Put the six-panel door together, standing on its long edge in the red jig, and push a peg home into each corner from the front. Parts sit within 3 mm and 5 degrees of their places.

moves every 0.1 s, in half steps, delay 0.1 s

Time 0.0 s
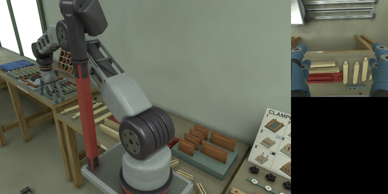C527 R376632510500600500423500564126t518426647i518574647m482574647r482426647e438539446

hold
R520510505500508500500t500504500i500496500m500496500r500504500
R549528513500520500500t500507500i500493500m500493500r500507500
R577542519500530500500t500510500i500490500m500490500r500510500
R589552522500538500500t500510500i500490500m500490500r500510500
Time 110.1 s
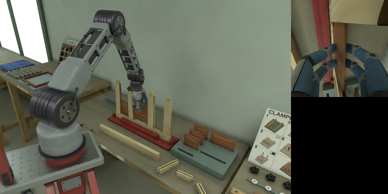C527 R494677554512598516561480577009t519489646i518514647m482513647r482489645e460536496

R500540500
R500520500t500510496i500481491r500514494
hold
hold
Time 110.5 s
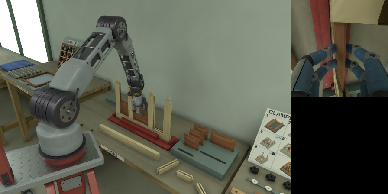C527 R494683554513598516561479576009t519489646i518514647m482513647r482489645e462542499

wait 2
Rt500505498i500490496m500490496r500507497
Rt500501500i500499500m500499500r500501500
Rt500499500i500501500m500501500r500499500
hold
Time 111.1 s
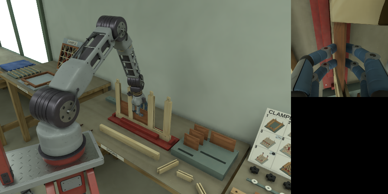C527 R494683554513598517561479576011t519489646i518516647m482515648r482488645e462542499

Rt500499500i500500499m500500499r500499500
R500500500t500499500i500500499m500500499r500499500
Rt500494500i500504500m500505500r500495500
Rt500490499i500509499m500509499r500490500
Rt500488500i500510500m500511499r500488501
Rt500489501i500511500m500510500r500487501
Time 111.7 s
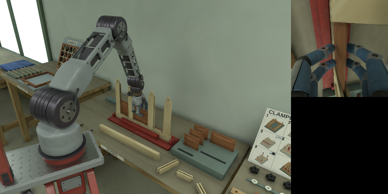C527 R494683554513598517561479576026t519480646i518522646m482521647r482480646e462542499

Rt500492501m500508500r500490501
Rt500495500r500495500
hold
hold
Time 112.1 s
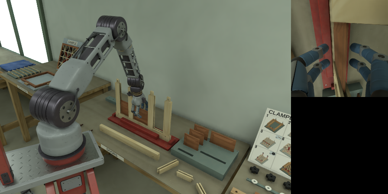C527 R494683554513598517561479576044t519470647i518530647m482530647r482470647e462542499

R500486500
R500460500
R494434494
R485416483
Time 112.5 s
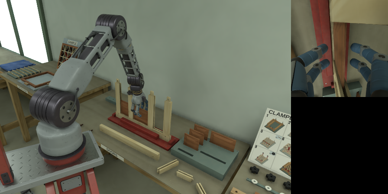C527 R494680554513598517561479576045t519470646i518530647m482531647r482470646e461539498

R469426462
R448454436
R442482416
R454490403498502500500
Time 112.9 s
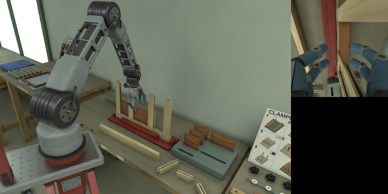C527 R488666547513598517561479576045t519470646i518531647m482531647r482470646e456526489

R489496403494502500500
R534504410492504499500
R571510423490504501500
R589510432490504501500
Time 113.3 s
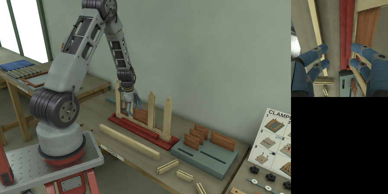C527 R487665525514598513563481576045t519470646i518531647m482531647r482470646e458519480

R594510440490506501500
R596512442492506503500
R598512441492504503500
R598510441492504503500
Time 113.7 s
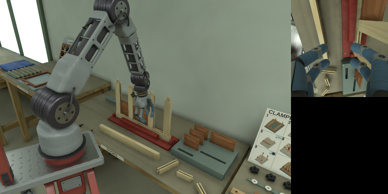C527 R506667511511599507565487575045t519470646i518531647m482531647r482470646e472522474

R600510447492504503500
R603512455494502506500
R607510463496500506500
R610510473496500506500
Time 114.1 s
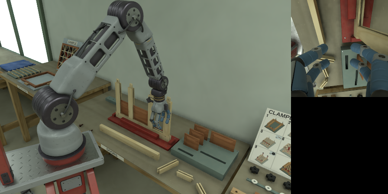C527 R528670500507600502567494574045t519470646i518531647m482531647r482470646e485528468

R611510484496498504500
R615510496498496504500
R614510502500496506500
R614512504502494506500
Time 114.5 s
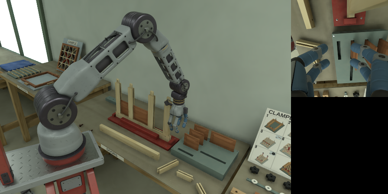C527 R552672497503600500566498575045t519470646i518531647m482531647r482470646e497540465

R590522502502494504500
R552538502
R518540503
R504522502
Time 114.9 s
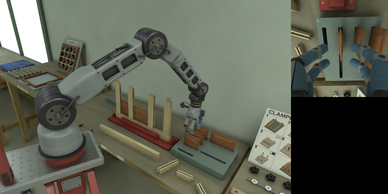C527 R567676497500600500564500577045t519470646i518531647m482531647r482470646e504551464

R500506500500500500500
hold
hold
R500518500t500503500i500496500m500496500r500503500
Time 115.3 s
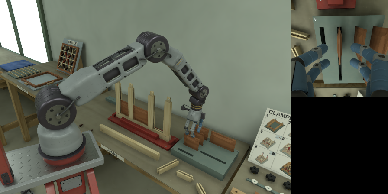C527 R567679497500600500564500577045t519470646i518531647m482531647r482470646e505553465

R500536502t500505500i500495500m500495500r500505500
R500550502i500495500m500495500
R500550500t500505500i500495500m500495500r500505500
R500546500t500505500i500495500m500495500r500504500
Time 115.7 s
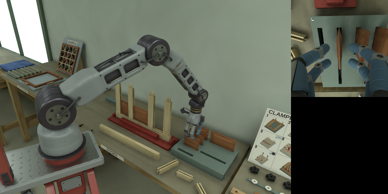C527 R567687498500600500564500577035t519474646i518526647m482526647r482474646e508560466

R498538500t500505500i500495500m500495500r500504500
R500526500t500505500i500495500m500495500r500504500
R500516500t500505500i500495500m500495500r500504500
Rt500504500i500495500m500495500r500504500
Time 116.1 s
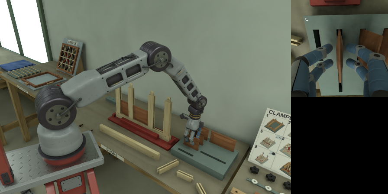C527 R567694498500600500564500577023t519481646i518520647m482520647r482479646e509564467

Rt500504500i500495500m500495500r500504500
Rt500504500i500495500m500495500r500504500
Rt500504500i500495500m500495500r500504500
Rt500504500i500495500m500495500r500504500
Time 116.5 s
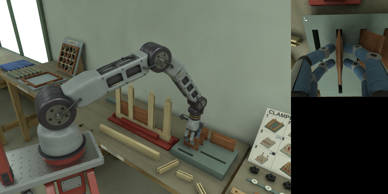C527 R567695498500600500564500577013t519486646i518514647m482514647r482484646e509564467

Rt500499500i500499500m500495500r500504500
Rm500500499r500502500
Rt500506498i500492497m500493497r500506498
R500496500t500511496i500486494m500487494r500512495
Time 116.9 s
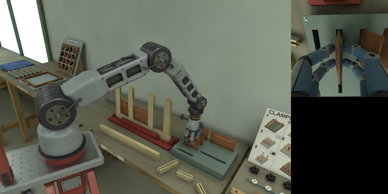C527 R567694498500600500564500577011t519486647i518513647m482513647r482486647e509564467

R500464500t500513495i500482492m500482492r500517493
R500428500i500482492r500516493
R498400500
R490392501
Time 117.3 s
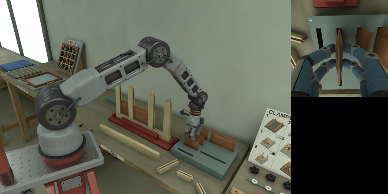C527 R567682498500600500564500577009t519487646i518512647m482512646r482487646e506555465

R476390504500502500500
R458398505
R437408508500502502500
R425416509500502502500
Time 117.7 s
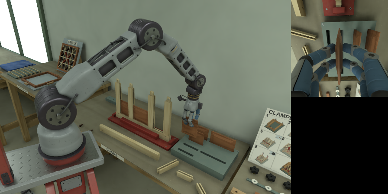C527 R559660499500600501565499576009t519487646i518512647m482512646r482487646e496536463

R417422512500502500500
R417422514500502500500
R417422518
R418422523
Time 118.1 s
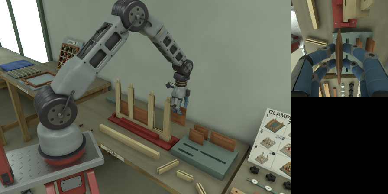C527 R543646501501600501565499576009t519487646i518512647m482512646r482487646e485524461

R422420529
R426420533
R429418537500498502500
R433418544
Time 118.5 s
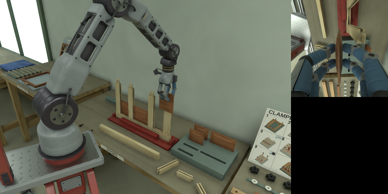C527 R527629508501600501565499576009t519487646i518512647m482512646r482487646e470511459

R438420550500498502500
R448428555500498502500
R484458565
R521488574500498500500
